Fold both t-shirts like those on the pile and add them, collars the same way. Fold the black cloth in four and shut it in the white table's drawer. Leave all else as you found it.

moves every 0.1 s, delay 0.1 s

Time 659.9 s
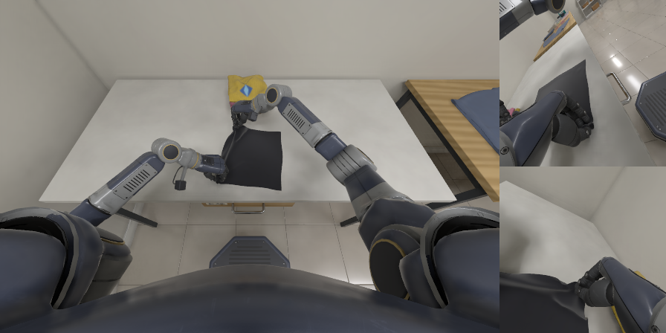C560 R485638375480598500417483553000t519545624i523552626m507545624r487547622l472549609e567603304 L468655319502600500402502482006t514466625i521444625m504446626r487447622l472445609e391609259 E500560

Lt501491499m500506499
L501502499t501490499
Lt502482494i500506498m500504497
Lt504470487i499513495m501508495
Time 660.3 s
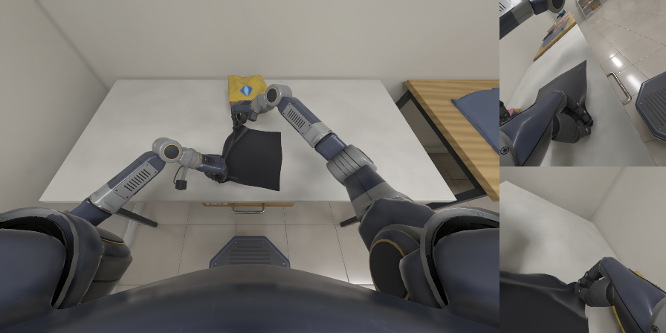C560 R485638375480598500417483553000t519545624i523552626m507545624r487547622l472549609e567603304 L468655320501600501402501482002t514464626i521444625m504450626r487453621l473451610e391609260 E500560

Lt506461479i499518492m501512493
L500502499t505464480
hold
hold
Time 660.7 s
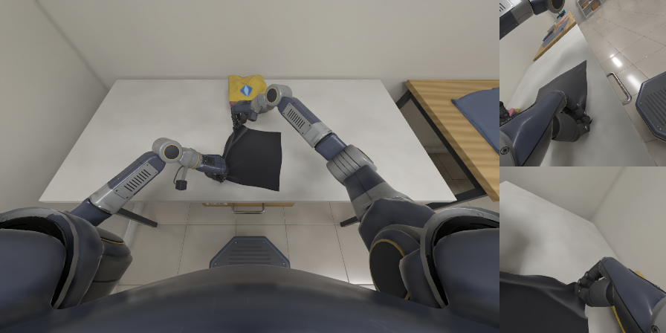C560 R485638375480598500417483553000t519545624i523552626m507545624r487547622l472549609e567603304 L468655320502600501402502482000t514459625i520448624m504449626r487453621l473451609e391609260 E500560

Lt506465481
hold
L501497499
L502493499
L503490499500499501500
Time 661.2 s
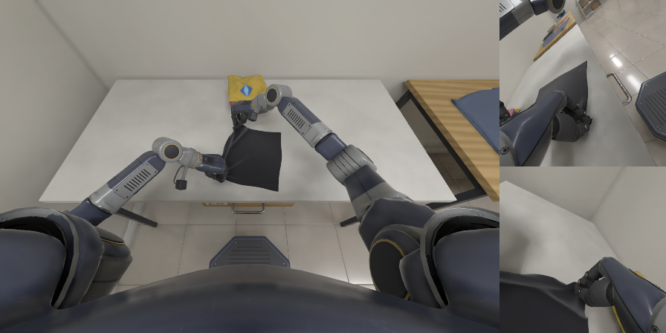C560 R485638375480598500417483553000t519545624i523552626m507545624r487547622l472549609e567603304 L468654320501600500402501482000t514458624i520447624m504449626r487453621l473451609e391609260 E500560

L504488498
L504488498
L504488499499499500500
L506488499499499501500
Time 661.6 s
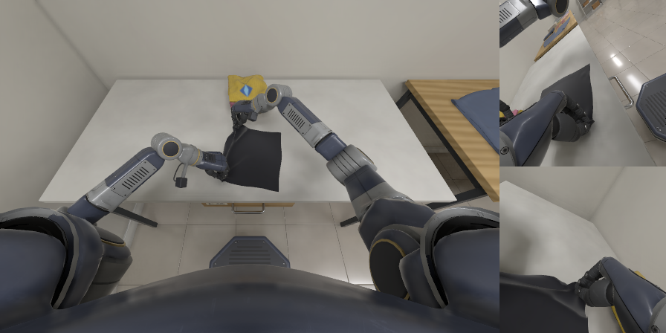C560 R485638375480598500417483553000t519545624i523552626m507545624r487547622l472549609e567603304 L470649319501600500402501481000t514458624i520447624m504449626r487453621l473451609e391607262 E500560

L509489499500498503500
L511489499500498504500
L512489498500498504500
L512490498500498503500
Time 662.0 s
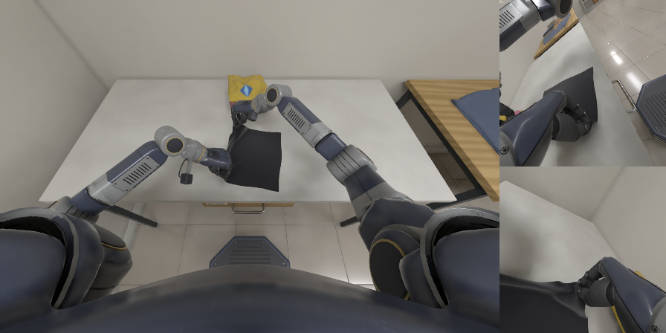C560 R485638375480598500417483553000t519545624i523552626m507545624r487547622l472549609e567603304 L474644319496600499402496478000t514458624i520447624m504449626r487453621l473451609e391605267 E500560

L512490499501498503500
L512490499501498504500
L512489498500497504500
L510492498500498503500
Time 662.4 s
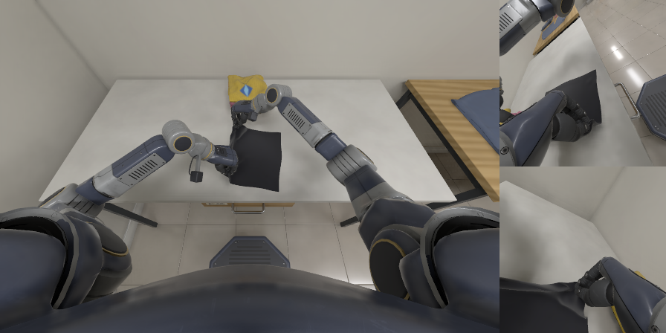C560 R485638375480598500417483553000t519545624i523552626m507544623r487547622l472549609e567603304 L478640319491600500404491475000t514458624i520447624m504449626r487453621l473451609e393603274 E500560

hold
L501499499
hold
hold
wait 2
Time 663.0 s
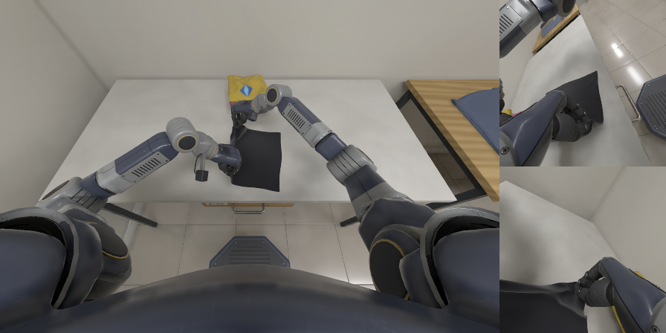C560 R485638375480598500417483553000t519545624i523552626m507544623r487547622l472549609e567603304 L480638319489599499404489474000t514458624i520447624m504449626r487453621l473451609e395602278 E500560

R509497499500500503500 L509497497500499501500
R517495499500501505500 L517495495501498503500e510494519
R521495500500501505500 L521495494501497504500e513493523
R520495500500501506500 L521495494501497504500
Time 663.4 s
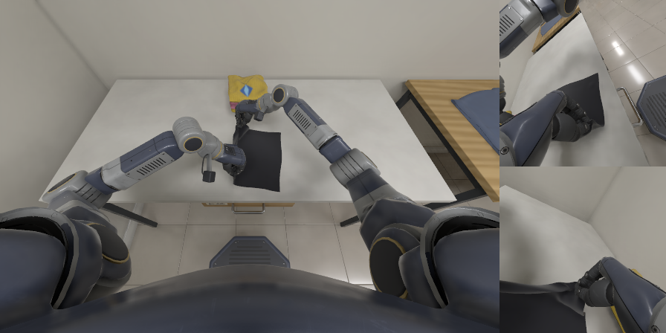C560 R490637375475597500418479553000t519545624i523552626m507544623r487547622l472549609e569604302 L485637318486599500405487472000t514458624i520447624m504449626r487453621l473451609e397601282 E500560

R520495500500501506500 L520495494501498503500
R520496499500501505500 L519496494500498503500
R520501498500501505500 L520501494500498504500
R521507497499501506500 L522505495501498505500
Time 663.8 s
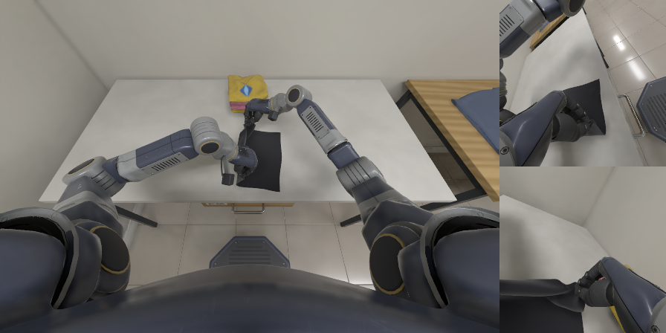C560 R498635376467595500421472554000t519545624i523552626m507544623r487547622l472549609e574607298 L493636316481598500407482468000t514458624i520447624m504449626r487453621l473451609e404599291 E500560

R521509497499501506500 L522508495501498506500
R521509497500501506500 L521508495501497506500
R521509497500501506500 L521508495501497505500m501513494
R521509497499502506500 L521508495501498505500e527496515
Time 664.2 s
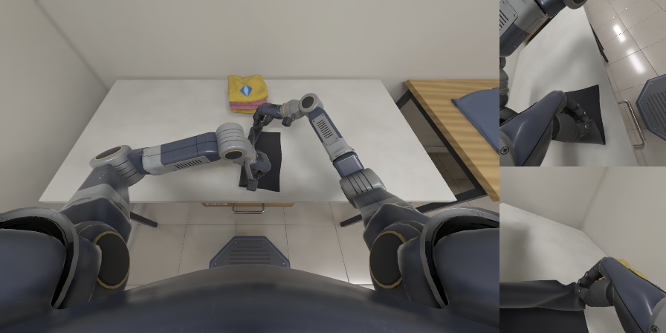C560 R507639375459591500424466556000t519545624i523552626m507544623r487547622l472549609e576612292 L502639314472596500410474465000t514458624i520447624m504449626r487453621l473451609e415598300 E500560

R520511497499502506500 L520511496501498505500e527496513
R518513498500501506500 L518513496501498505500
R518514498500501506500 L517514495500498505500
R517513498499501505500 L516514495501498505500
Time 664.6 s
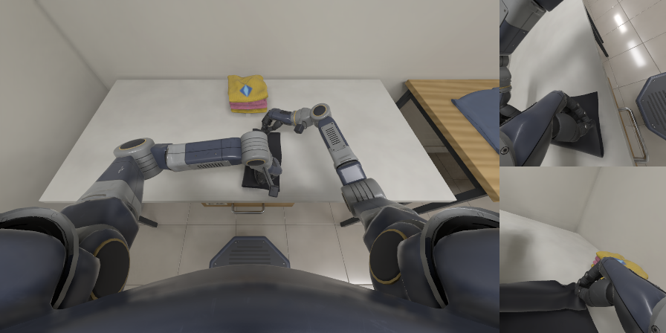C560 R516645374449586500430458558000t519545624i523552626m507544623r487547622l472549609e577617286 L511645313464593500414466461000t515458624i520447624m505449626r487453621l473451609e430597306 E500560

R512510498499501504500 L512511496501499504500
R507506498 L507508497500499502500
R505505499500501502500 L505507497500499501500
R505505499500501502500 L504506497500499501500
